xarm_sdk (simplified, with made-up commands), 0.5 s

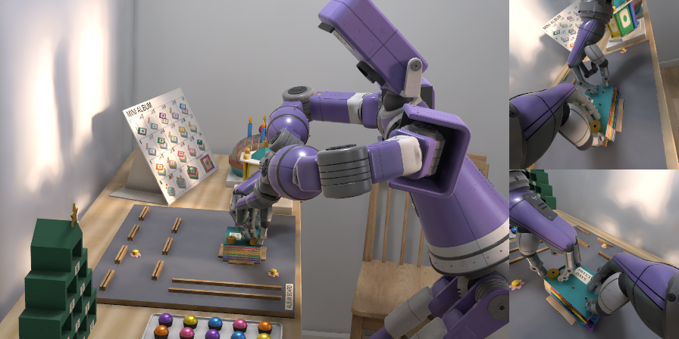R 435 18 77, -10 32 -94, 95 31 0, 14, tips 15 33 124, 23 61 125, 6 61 125, -10 41 66. L 420 112 75, -1 1 -100, -61 79 1, 23, tips 15 -27 124, 24 -65 125, 7 -66 125, -10 -40 66. Base. Camera 365 1854 763, 4 -96 -28, -100 -5 6
right.set_servo_cartesian([435.4, 17.9, 76.5, 179.7, -19.7, 108.4])
right.set_gripper_position(120)
right.move_thumb(15.2, 32.7, 123.9)
right.move_index(23.4, 61.1, 125.3)
right.move_middle(6.5, 61.4, 125.2)
right.move_ring(-9.8, 40.5, 66.1)
left.set_servo_cartesian([419.7, 111.6, 75.1, 179.2, -0.2, -142.4])
left.set_gripper_position(205)
left.move_thumb(14.8, -27.4, 123.9)
left.move_index(23.5, -65.4, 125.1)
left.move_middle(6.7, -65.7, 125.2)
left.move_ring(-9.8, -40.4, 66.2)
base.move(0.0, 0.0, 0.0)

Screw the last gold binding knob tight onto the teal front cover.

right.set_servo_cartesian([434.8, 17.5, 73.8, 180.1, -19.7, 108.2])
right.set_gripper_position(139)
right.move_thumb(15.2, 32.5, 123.9)
right.move_middle(5.5, 64.7, 127.3)
right.move_ring(-9.8, 40.8, 65.7)
left.set_servo_cartesian([421.7, 112.1, 76.1, 179.9, 0.1, -133.9])
left.set_gripper_position(167)
left.move_thumb(14.8, -30.4, 123.9)
left.move_index(23.5, -62.4, 125.1)
left.move_middle(6.7, -61.7, 125.2)
left.move_ring(-9.8, -40.4, 66.3)
base.move(-0.1, 0.0, 0.0)
